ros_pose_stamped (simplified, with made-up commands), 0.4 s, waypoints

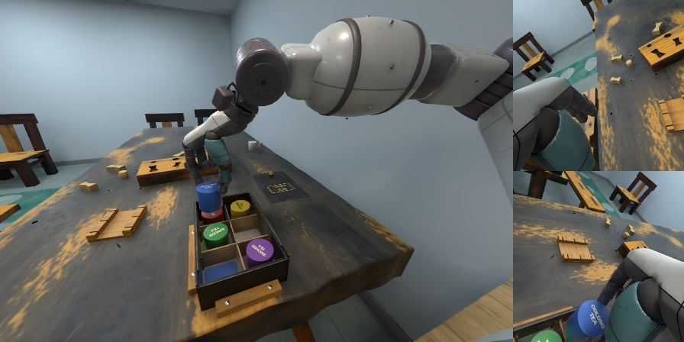R 592 -159 1136, 0 1 -100, 88 47 0, 31, tips 21 23 153, 21 93 155, 9 55 79. L 649 250 1286, 0 0 -100, -100 0 0, 119, tips 21 14 152, 30 -130 154, 6 -130 154. Base. Head -34 24. Camera 239 -52 1324, 76 -51 -41, -56 -83 0
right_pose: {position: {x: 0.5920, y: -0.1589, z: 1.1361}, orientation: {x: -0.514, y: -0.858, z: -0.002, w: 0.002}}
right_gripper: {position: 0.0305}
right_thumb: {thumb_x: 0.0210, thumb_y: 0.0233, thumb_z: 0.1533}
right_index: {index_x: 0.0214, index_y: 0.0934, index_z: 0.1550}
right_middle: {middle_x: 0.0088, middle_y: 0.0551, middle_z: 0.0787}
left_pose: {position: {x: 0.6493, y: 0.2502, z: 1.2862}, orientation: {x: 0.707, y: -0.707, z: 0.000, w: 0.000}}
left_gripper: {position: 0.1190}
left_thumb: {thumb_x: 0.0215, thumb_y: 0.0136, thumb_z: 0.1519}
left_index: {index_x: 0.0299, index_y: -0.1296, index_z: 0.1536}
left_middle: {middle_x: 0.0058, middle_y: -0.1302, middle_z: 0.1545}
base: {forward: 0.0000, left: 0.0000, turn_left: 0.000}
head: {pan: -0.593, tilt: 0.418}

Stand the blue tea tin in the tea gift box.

right_pose: {position: {x: 0.5923, y: -0.1589, z: 1.1363}, orientation: {x: -0.514, y: -0.858, z: -0.003, w: 0.002}}
right_gripper: {position: 0.0155}
right_thumb: {thumb_x: 0.0216, thumb_y: 0.0342, thumb_z: 0.1520}
right_index: {index_x: 0.0227, index_y: 0.0824, index_z: 0.1537}
right_middle: {middle_x: 0.0088, middle_y: 0.0551, middle_z: 0.0786}
left_pose: {position: {x: 0.6494, y: 0.2505, z: 1.2860}, orientation: {x: 0.707, y: -0.707, z: 0.000, w: 0.000}}
base: {forward: -0.0191, left: 0.0054, turn_left: -0.001}
